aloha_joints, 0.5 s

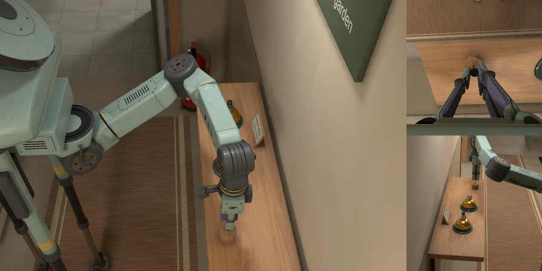R joints -30 110 78 106 67 95 103, 633 -205 82, 0 0 -100, 4 100 0, 14. Torso joints 592. Camera 522 -790 1049, 5 67 -74, 100 -6 1
[-0.532, 1.922, 1.361, 1.854, 1.172, 1.660, 1.806, 0.12, 0.592]

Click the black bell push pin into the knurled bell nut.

[-0.657, 1.945, 1.269, 1.849, 1.121, 1.735, 1.865, 0.01, 0.592]
